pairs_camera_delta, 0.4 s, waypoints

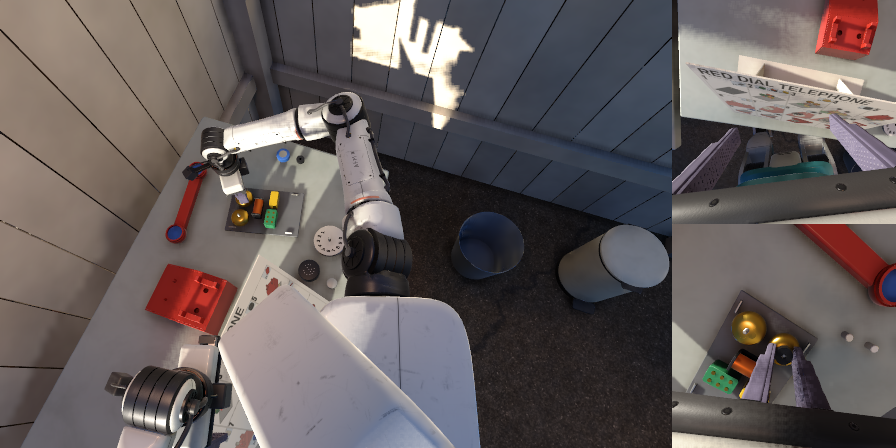R -264 -83 1124, 1 36 93, -31 -89 35, 24. L -192 287 685, 1 36 93, 3 -93 36, 128. Base. Camera 1058, -1 -36 -93

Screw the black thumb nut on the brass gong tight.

R: position x=+0 y=+0 z=+0 rotation rx=+0.0 ry=+0.0 rz=+0.1 grip=+15 | L: position x=+0 y=+0 z=+0 | base forward=+0 left=+0 turn_left=+0.0
